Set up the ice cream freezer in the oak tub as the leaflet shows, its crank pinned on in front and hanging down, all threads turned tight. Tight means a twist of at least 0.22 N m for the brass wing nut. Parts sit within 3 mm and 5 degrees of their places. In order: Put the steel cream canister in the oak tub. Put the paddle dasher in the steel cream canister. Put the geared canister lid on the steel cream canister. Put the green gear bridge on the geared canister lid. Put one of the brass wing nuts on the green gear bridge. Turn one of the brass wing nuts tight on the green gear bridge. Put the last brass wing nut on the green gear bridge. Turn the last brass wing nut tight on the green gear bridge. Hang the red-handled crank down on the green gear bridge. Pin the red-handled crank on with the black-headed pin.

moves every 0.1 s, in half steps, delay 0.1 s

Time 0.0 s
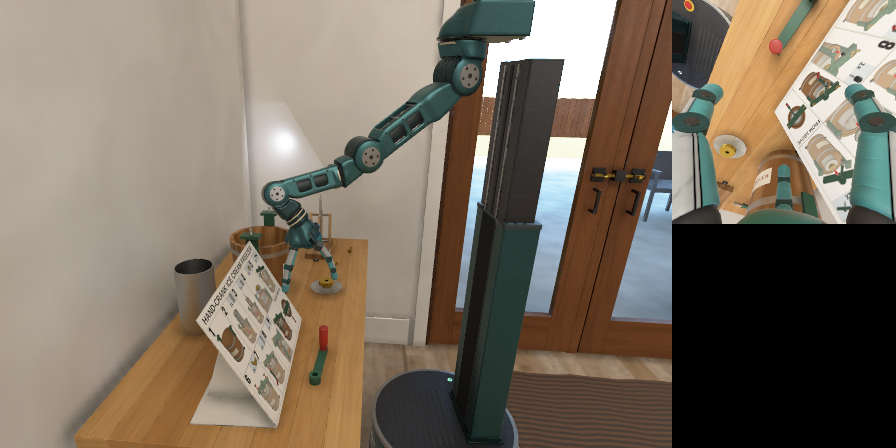C520 R473630502500600500400500500148t500416653i573542653m427542653e514550524

hold
R499500496500504500500t500506500i495497500m505497500
R496498493502512500500t500511500i491495500m509495500
R494494483504524501500t500507502i490494503m510494503
R490488474507538503500t500499500i500500499m500500499
R491480467508554500500t500500499i499499499m501499499
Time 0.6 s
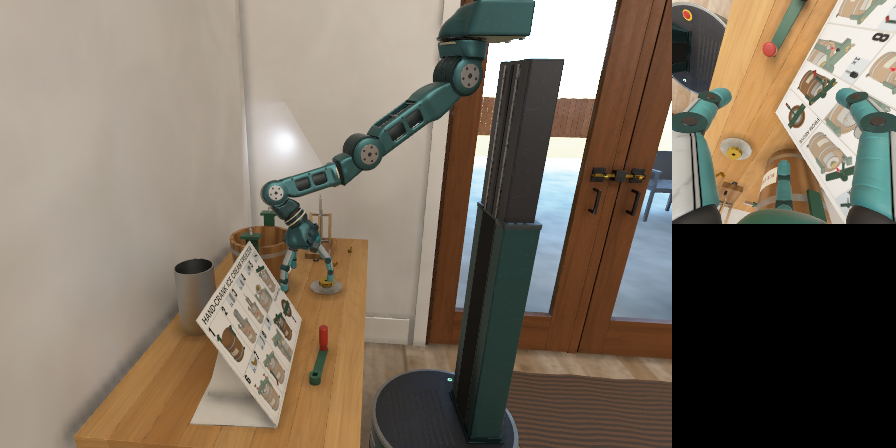C520 R473630500500600502401499512132t500425654i564537654m436537654e513548523

R488470464510568498500
R489464472510576498500t500503499
R488460484510580498500t500511502i486492502m514492502
R490462502507582496500t500501500i499500500m501500500
R489460515506582499500i503502499m497502499
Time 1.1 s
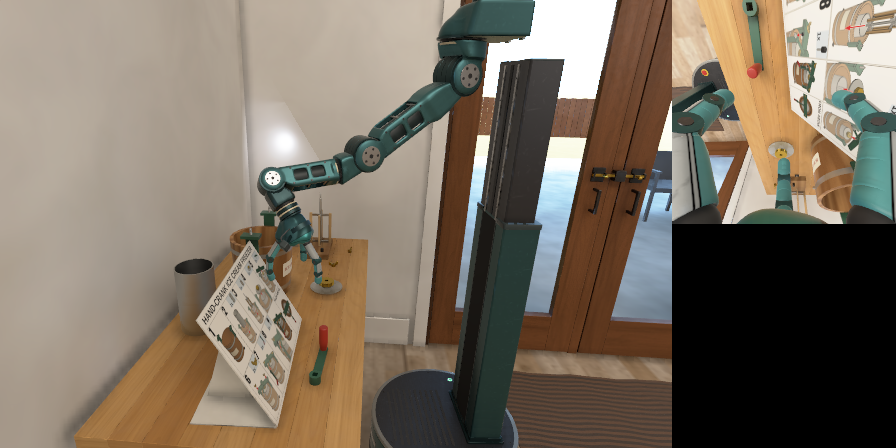C520 R470621493505599510427497568118t500431653i557533654m443533654e514550523

R488462527506580501500t500496499
R486464536504580501500
R481466543503582503500
R478468550503582505500
R477468554502580508500
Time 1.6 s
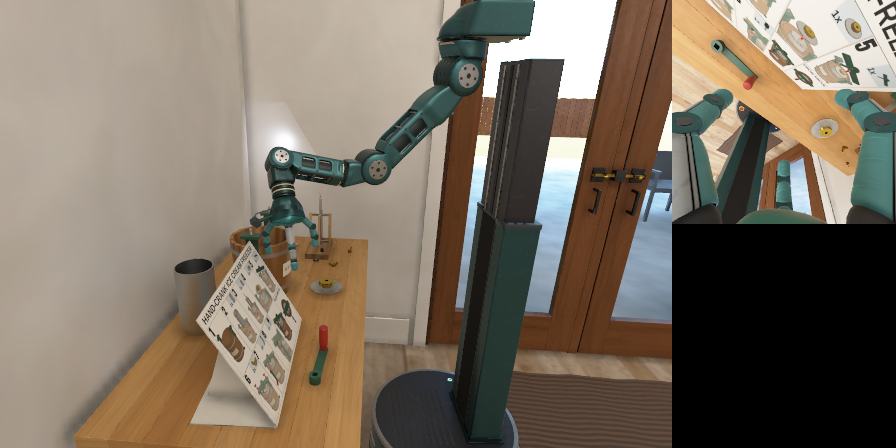C520 R466613500511599508483494598129t500427653i563536652m437536652e520560532

R476470557502580510500
R474470559502580510500
R473472561502580510500
R473472563502580510500
R475474563502580508500
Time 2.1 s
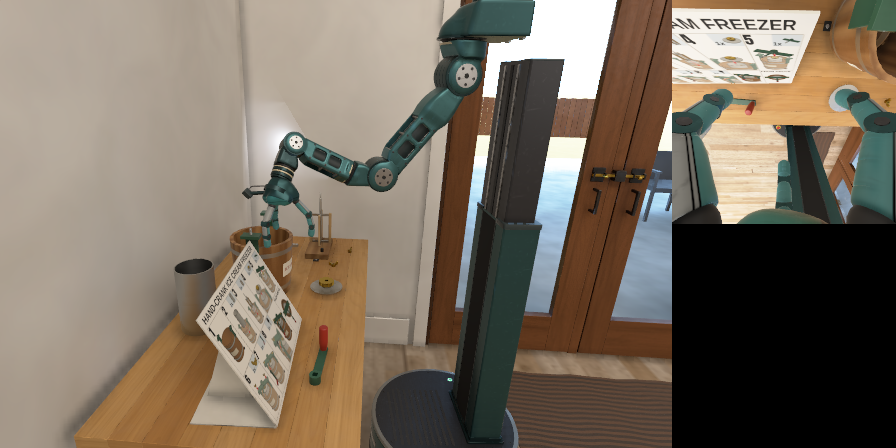C520 R459604517506600502559495581129t500427653i563536652m437536652e527567539

R478476556500572508500
R482480549500560508500
R486484536501544506500
R491488523501530504500
R494494512500516502500
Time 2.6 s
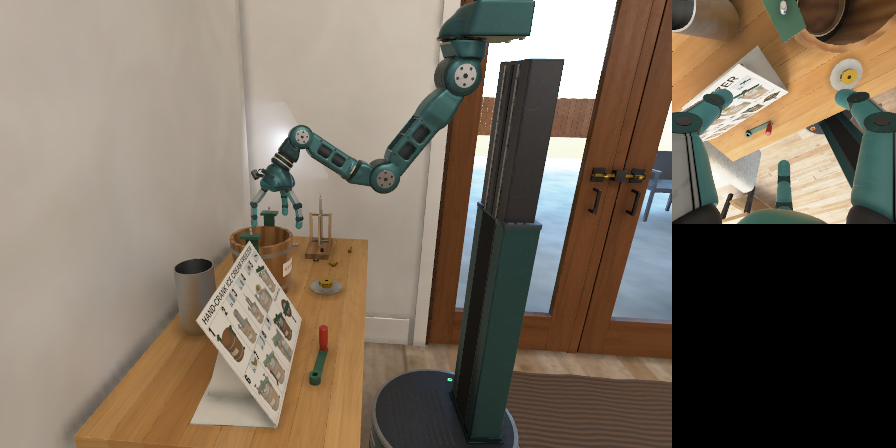C520 R454599529501600500592499538129t500427653i563536652m437536652e529569543

hold
hold
hold
B504500501
B515500503
B530500507
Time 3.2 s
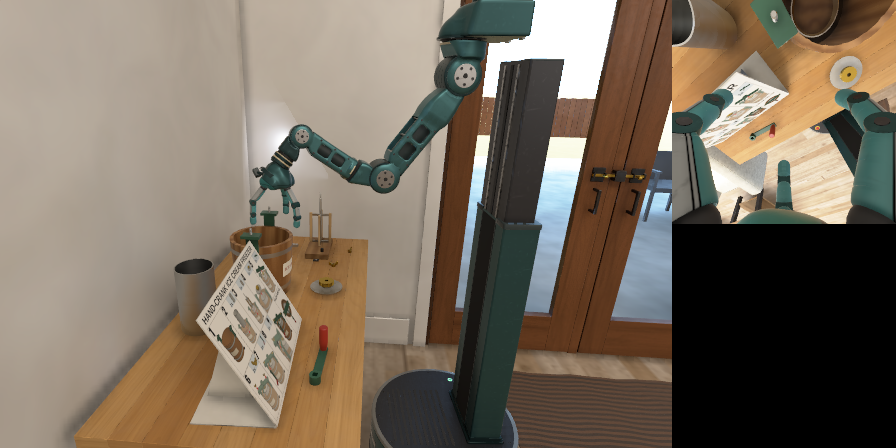C520 R453598530500600500594500534129t500427653i563536652m437536652e529569543

B544500510
B554501513
B561501515
B562501514
B561501513
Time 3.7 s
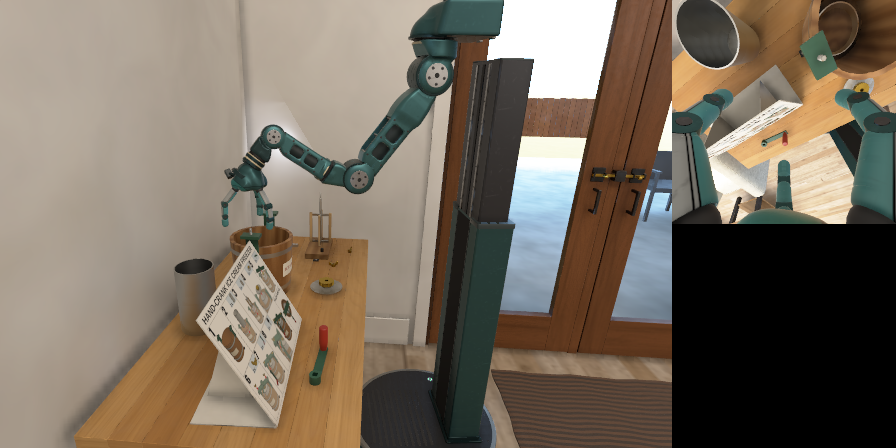C520 R431598524500600500592500538129t500427653i563536652m437536652e507569540

B554501512
B544500510
R504498501 B531500506
B516500504
hold
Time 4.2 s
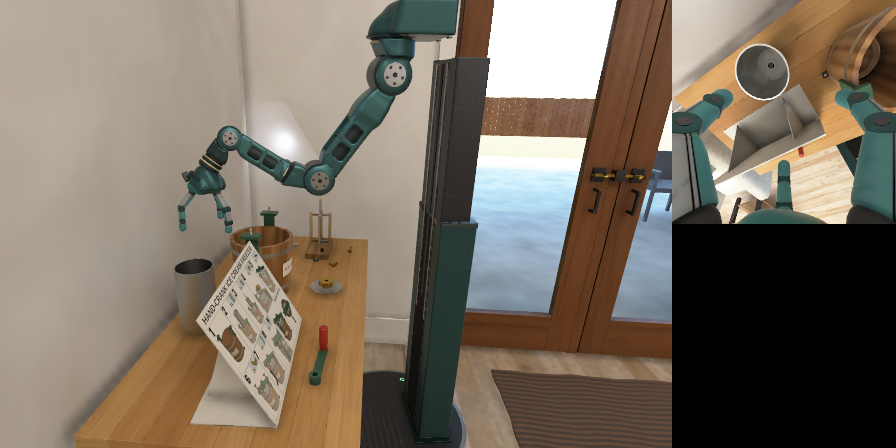C520 R406599517501600500591499541129t500427653i563536652m437536652e481569536

hold
hold
hold
hold
hold
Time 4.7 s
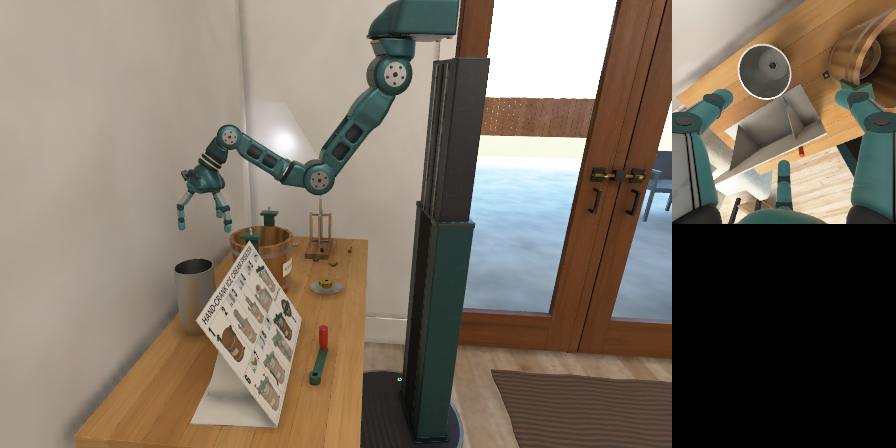C520 R407598517500600500591500542129t500427653i563536652m437536652e481569535

hold
hold
R496506501500496502500
R486522502502492502500
R467544499502492500500
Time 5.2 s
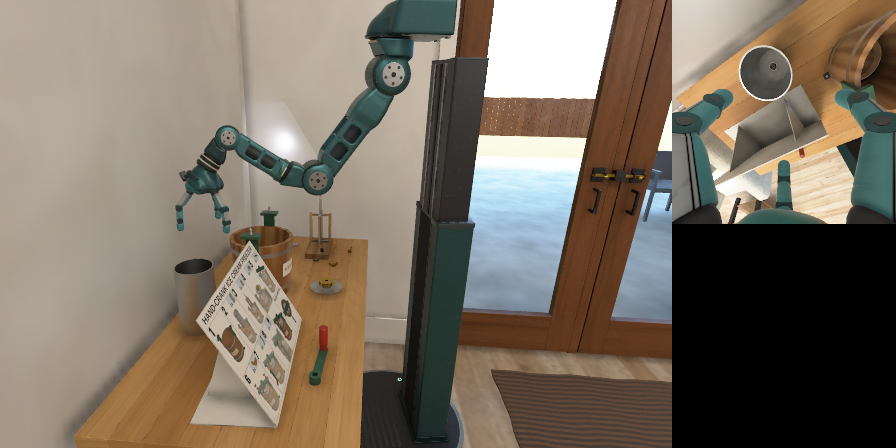C520 R406599517500600500590500543129t500427653i563536652m437536652e480569535

R455562494500494500500
R452568491500500500500
R460564488498506500500
R472544488498508502500
R482528490498508502500
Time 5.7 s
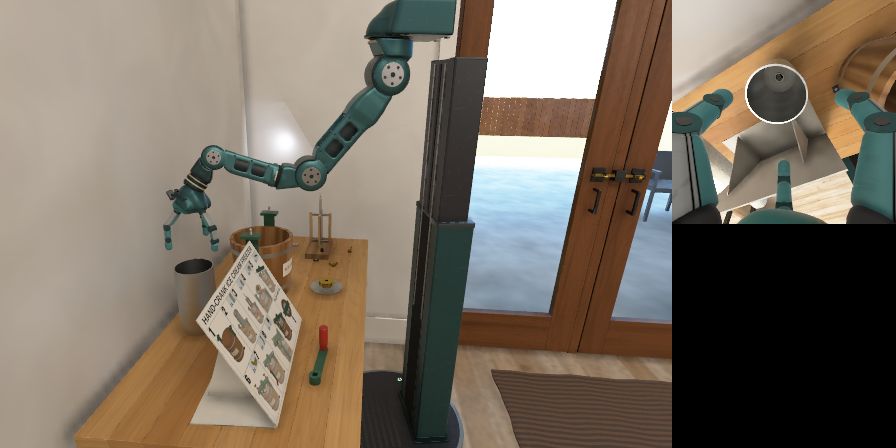C520 R397611515500600501589499545129t500427653i563536652m437536652e476565535

hold
R498504498
hold
hold
hold
hold
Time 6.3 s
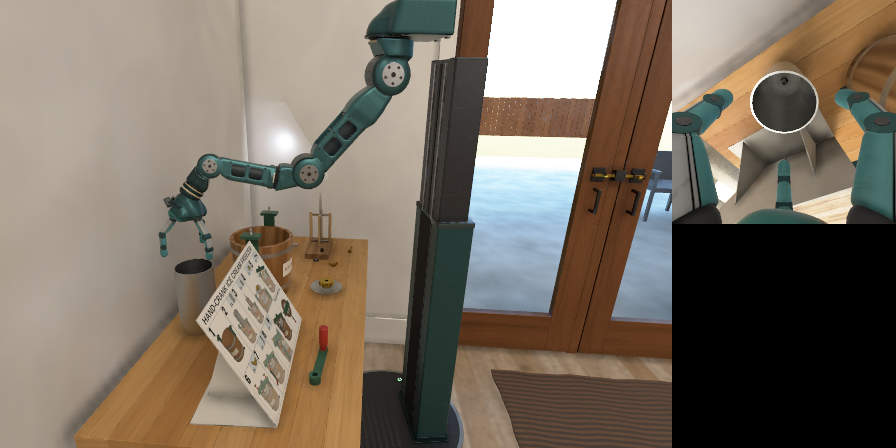C520 R394617514500600500591500542129t500427653i563536652m437536652e474564534

hold
R498510500
R498522502
R498542502
R500558502
R500572500
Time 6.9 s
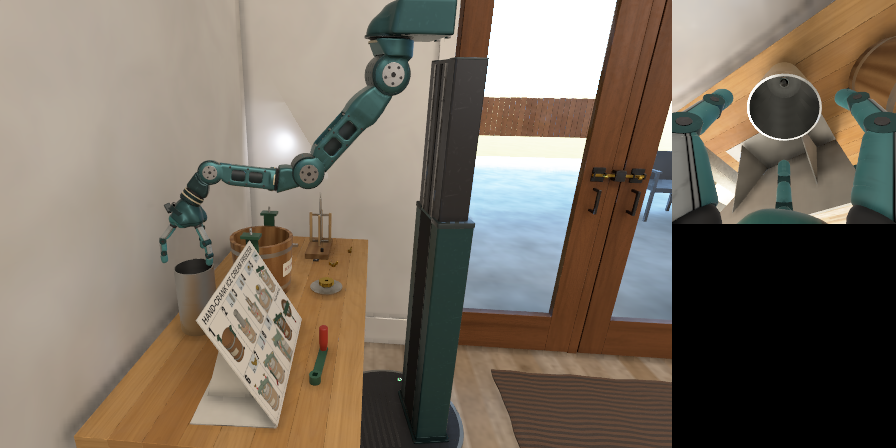C520 R393623514500600500591500542129t500427653i563536652m437536652e474564534

R500572500
R500562500
R500550500
R500536500
R500524500
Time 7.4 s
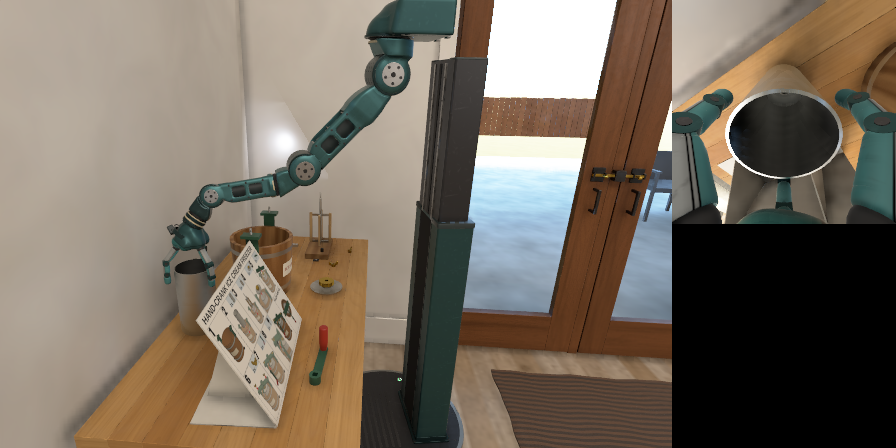C520 R393638514500600500591500541129t500427653i563536652m437536652e472562534

R500512500
hold
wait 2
Rt500505500i497498500m503498500
Rt500510500i492495500m508495500
Rt500513500i489494500m511494500
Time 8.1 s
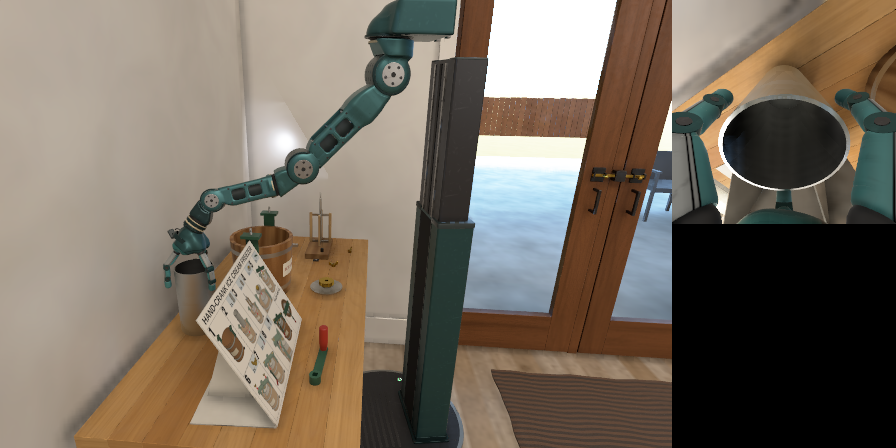C520 R393641514500600500591500542128t500428653i563536652m437536652e470561533

Rt500508500i489494500m511494500
Rt500505500i495497500m505497500
Rt500492500i499499500m501499500
Rt500504501i485491500m514492500
Rt500517500i471483497m529483496
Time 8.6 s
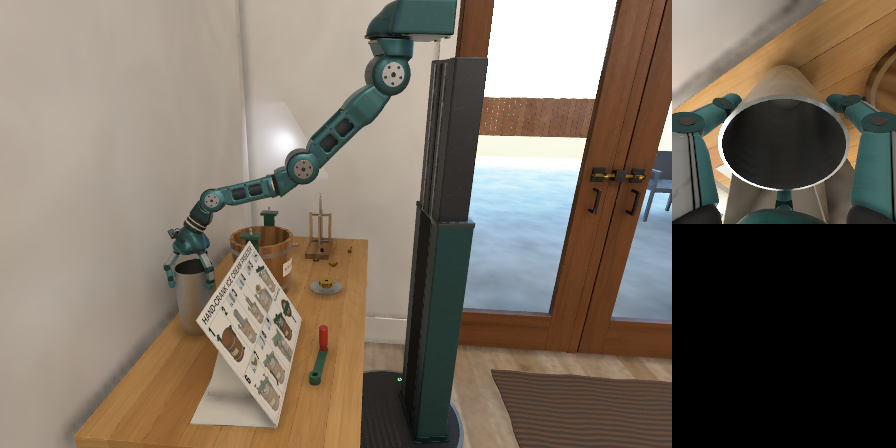C520 R393641514500600500591500542108t500435653i554531652m448530652e471561533

Rt500528498i460477492m539478491
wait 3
Rt500524498i464479492m536480492
Rt500522499i465480493m534480493
Rt500521499i466481494m533481493
Rt500520499i467482494m532482494
Rt500519499i468482494m531482494
Ri469482495
R498500498i469483495m531483494
Rt500518499i469483495
Ri469483495m530483495
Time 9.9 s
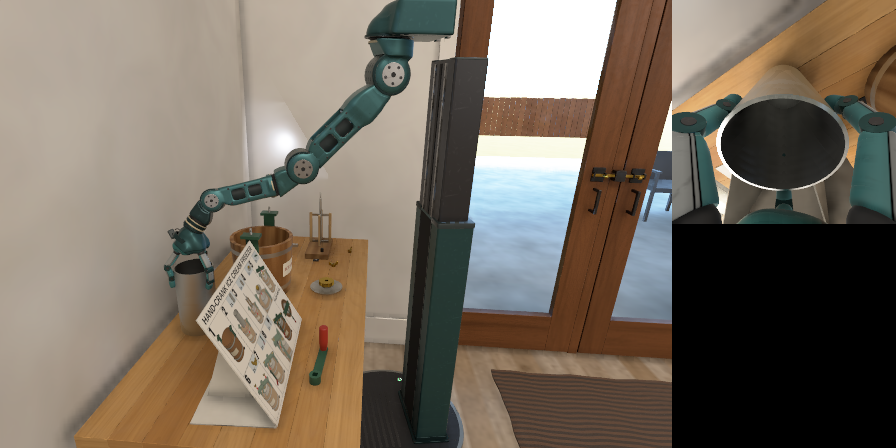C520 R393641514500600500591500541103t500439653i552530652m450529652e470561533

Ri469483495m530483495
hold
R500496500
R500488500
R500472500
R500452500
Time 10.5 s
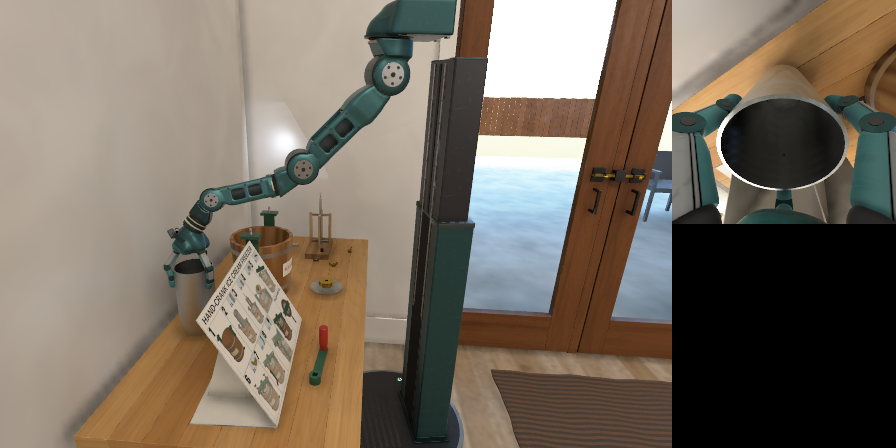C520 R393640514500600500591500542103t500438653i551530652m450529652e471561533

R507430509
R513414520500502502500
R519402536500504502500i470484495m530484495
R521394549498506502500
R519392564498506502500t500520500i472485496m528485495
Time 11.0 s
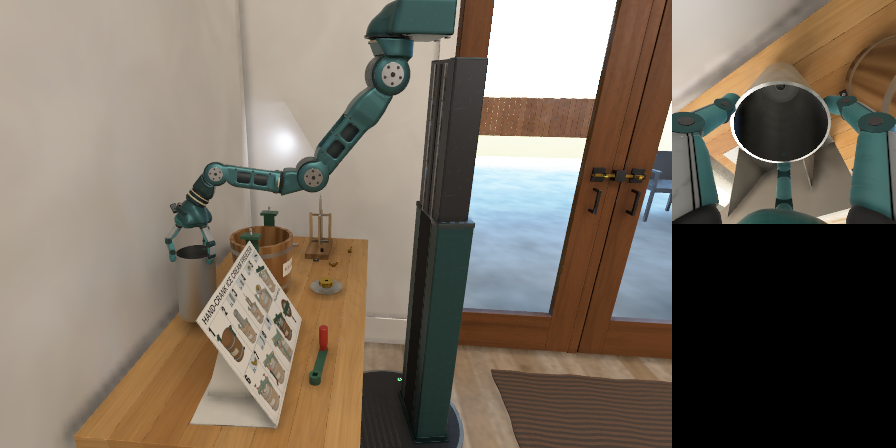C520 R395623518498600500591502540102t500436653i550529652m451528653e477567536

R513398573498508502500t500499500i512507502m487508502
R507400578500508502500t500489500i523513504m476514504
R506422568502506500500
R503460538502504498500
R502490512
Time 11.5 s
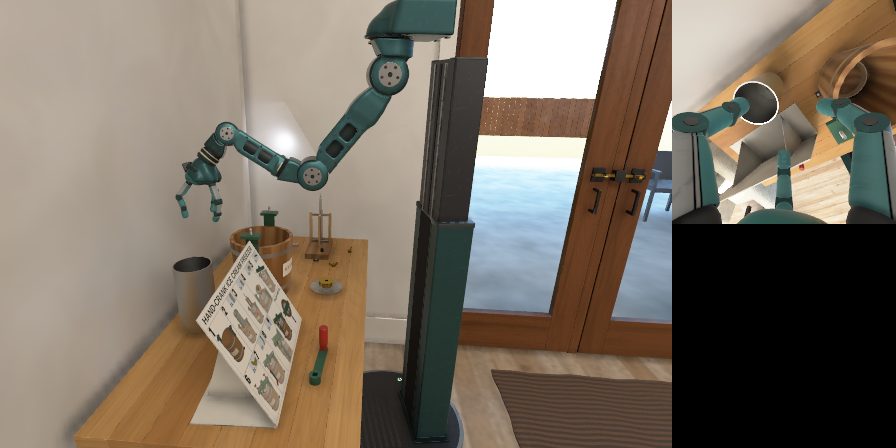C520 R398596536495600499594505534091t500445652i546527653m454527652e478568543

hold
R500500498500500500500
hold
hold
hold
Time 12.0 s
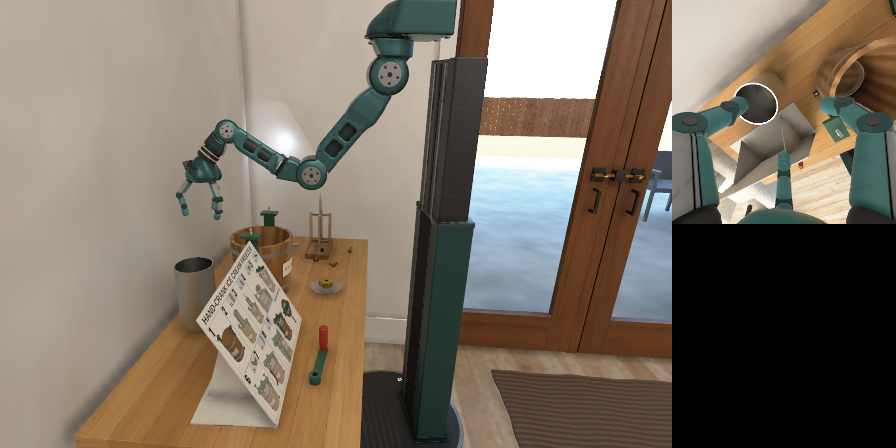C520 R398596536495600499594505534094t500444652i548528652m452528652e477568544

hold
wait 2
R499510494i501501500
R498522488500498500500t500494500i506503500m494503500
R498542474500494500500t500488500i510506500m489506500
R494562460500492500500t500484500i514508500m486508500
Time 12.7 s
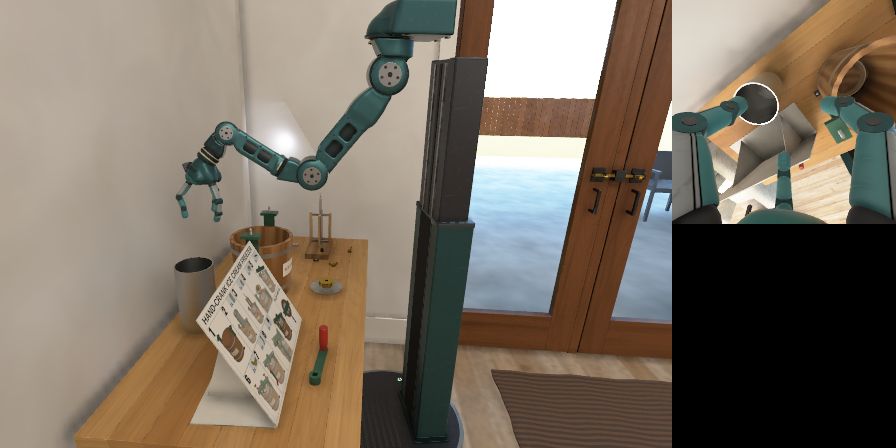C520 R398598535495600499594505534097t500443652i549529653m451528652e478568543

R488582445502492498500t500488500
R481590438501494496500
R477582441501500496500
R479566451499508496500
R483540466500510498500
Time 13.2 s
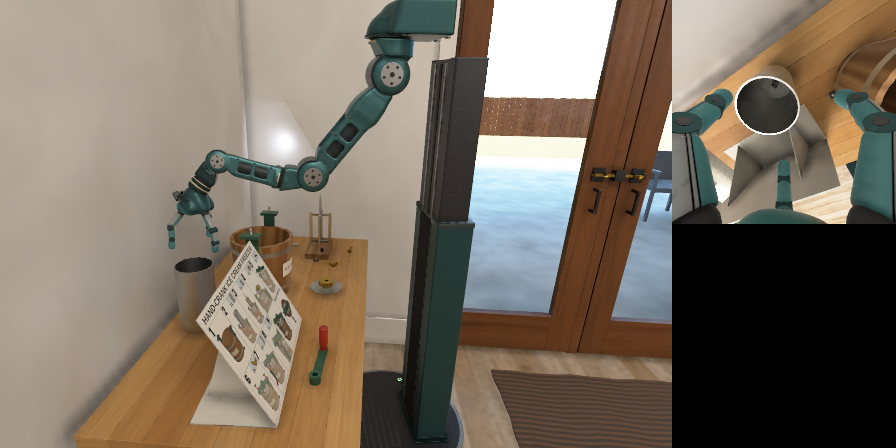C520 R395617522499600500592501539129t500427653i563536653m437536652e477567538

R491522479500508500500
R497508490
R499502496
hold
hold
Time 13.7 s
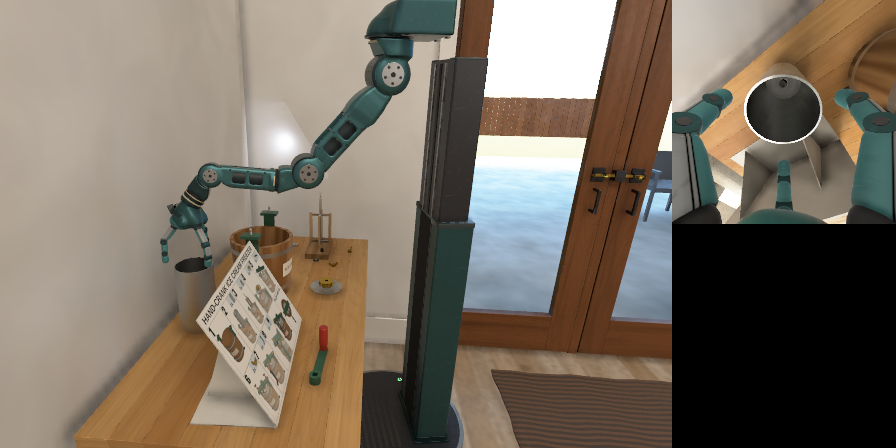C520 R393623517500600500594500534129t500426652i563536653m437536652e474564535

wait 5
R502500502
hold
hold
hold
R498512500
R498524500
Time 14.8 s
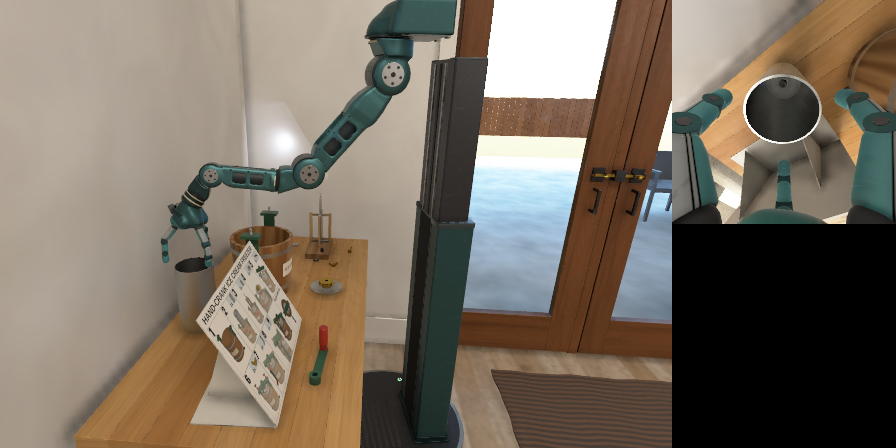C520 R393623517500600500594500534129t500426652i563536653m437536652e475565535

R498544500498500498500
R498560500
R500562500500500500500
R500554498
R500540498
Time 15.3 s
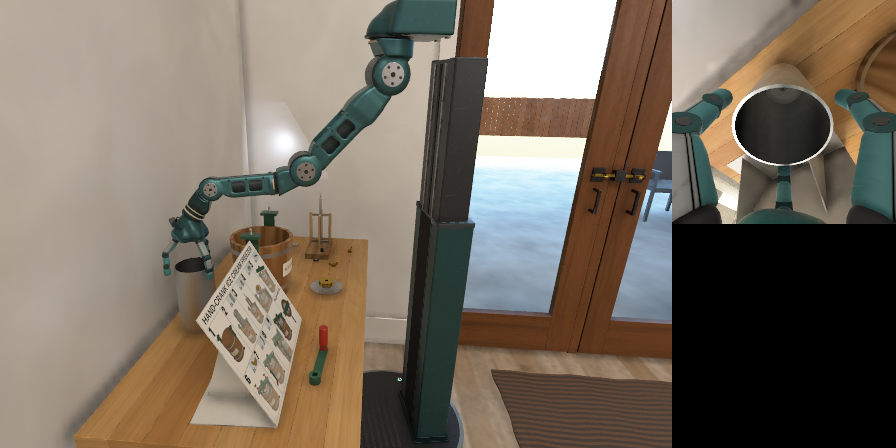C520 R393635517501600500594499534129t500426652i563536653m437536652e472563535

R500526500
R502514502
hold
hold
hold
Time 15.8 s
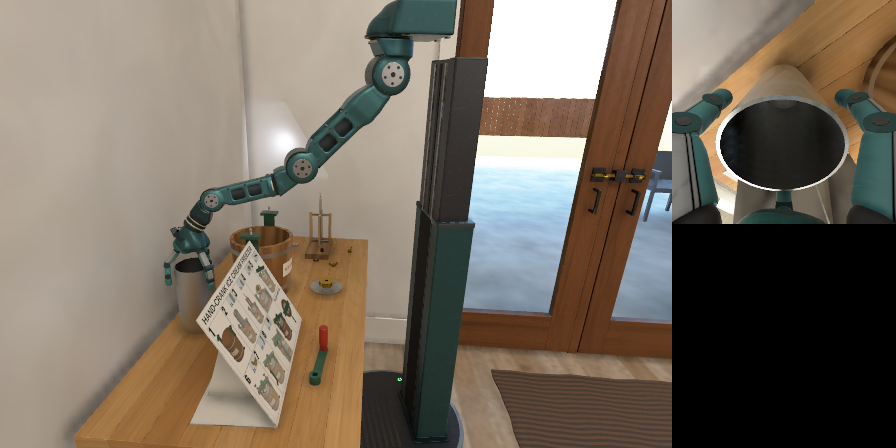C520 R393641517500600500594500534129t500426652i563536653m437536652e470561534

Rt500505500i498499500m502499500
Rt500510500i493496500m507496500
Rt500513500i490494500m510494500
Ri490494500m510494500
Rt500503500i490494500m510494500
Rt500496501i497498501m503498501
